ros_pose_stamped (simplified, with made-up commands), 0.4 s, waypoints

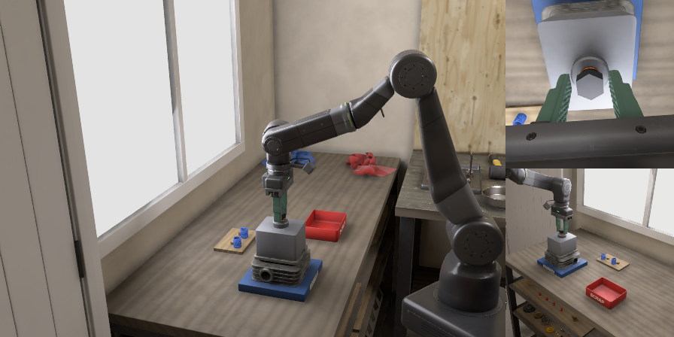R 453 303 203, 0 0 -100, -59 81 0, 40. Base. Camera -633 1105 785, 79 -52 -31, -56 -83 -4
pose: {position: {x: 0.4533, y: 0.3034, z: 0.2031}, orientation: {x: 0.311, y: -0.950, z: 0.000, w: 0.001}}
gripper: {position: 0.0397}
base: {forward: 0.0000, left: 0.0000, turn_left: 0.000}

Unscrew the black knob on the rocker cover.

pose: {position: {x: 0.4531, y: 0.3034, z: 0.2024}, orientation: {x: 0.169, y: -0.986, z: 0.001, w: 0.000}}
base: {forward: 0.0000, left: 0.0001, turn_left: 0.000}
